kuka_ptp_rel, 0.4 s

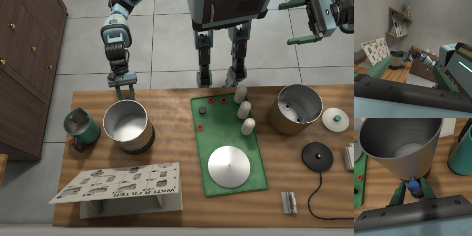R joints -21 37 33 122 -132 64 0, 345 -513 127, 66 -3 -75, -6 -100 -1, 40. L joints 54 33 -24 119 -67 62 -23, 368 55 471, -7 -99 -9, -99 6 12, 110. Torso joints 512. Base. Camera 869 -331 1148, -37 1 -93, 18 98 -6

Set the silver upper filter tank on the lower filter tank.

R: PTP_REL {A1 -1.91, A2 -0.31, A3 2.38, A4 2.51, A5 0.98, A6 1.22, A7 0.38}
L: PTP_REL {A1 -0.15, A2 1.20, A3 1.41, A4 0.57, A5 1.47, A6 0.55, A7 0.24}
